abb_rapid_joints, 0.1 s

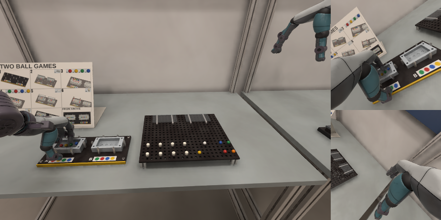R joints 41 90 32 94 90 -89 4, 602 -675 1138, 0 0 -100, 100 0 0, 119, tips 21 -14 152, 30 130 154, 6 130 155. L joints 126 52 -92 113 62 -61 49, 772 136 841, 0 -1 -100, -94 34 -1, 39, tips 22 -17 145, 22 -99 146, 8 -54 93. Torso joints 271. Base. Head -23 31. Camera 263 -35 1243, 79 -34 -52, -39 -92 0
T_ROB_R: MoveAbsJ [40.9,89.8,32.1,93.9,89.7,-89.4,3.8], vmax, fine, tool0;
T_ROB_R: g_MoveTo 119.0;
T_ROB_R: Set_thumb [21.3,-13.6,151.9];
T_ROB_R: Set_index [29.9,129.6,153.6];
T_ROB_R: Set_middle [5.8,130.2,154.5];
T_ROB_L: MoveAbsJ [126.5,51.8,-91.8,112.9,62.2,-61.2,48.9], vmax, fine, tool0;
T_ROB_L: g_MoveTo 39.4;
T_ROB_L: Set_thumb [21.9,-17.0,144.8];
T_ROB_L: Set_index [22.3,-99.4,146.1];
T_ROB_L: Set_middle [8.3,-54.2,93.0];
Set_torso [271.0];
Set_base [0.0,0.0,0.0];
Set_head [-23.2,31.2];

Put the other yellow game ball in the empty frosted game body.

T_ROB_R: Set_thumb [21.2,-13.5,151.9];
T_ROB_L: MoveAbsJ [126.5,52.2,-91.6,113.5,62.3,-61.4,49.0], vmax, fine, tool0;
T_ROB_L: g_MoveTo 39.5;
T_ROB_L: Set_thumb [21.9,-17.3,144.6];
T_ROB_L: Set_index [22.3,-99.3,146.1];
T_ROB_L: Set_middle [8.8,-54.0,93.0];
Set_base [0.0,-0.1,0.0];
